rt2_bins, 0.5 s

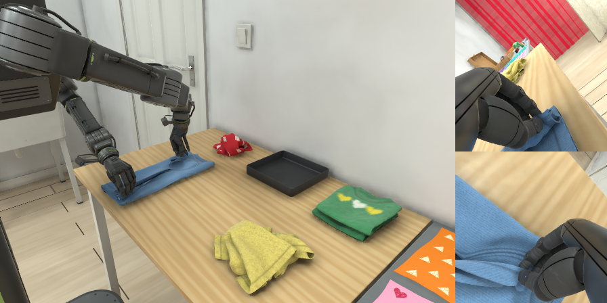R 520 56 800, 2 -42 -91, 4 91 -42, 0, tips 14 38 102, 18 49 105, 3 46 104, -11 43 103, -23 45 92. L 249 -38 789, 2 -42 -91, -3 91 -42, 0, tips 13 -39 102, 17 -49 105, 3 -46 105, -11 -43 102, -23 -45 92. Base. Camera -44 -885 1311, 58 70 -42, 77 -64 -1

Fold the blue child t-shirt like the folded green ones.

0 127 127 129 143 129 128 190 127 113 132 128 138 130 128 135 129 128 136 128 128 135 128 128 128 129 142 129 128 184 127 145 132 128 118 130 128 120 129 128 120 128 128 120 128 128 128 128
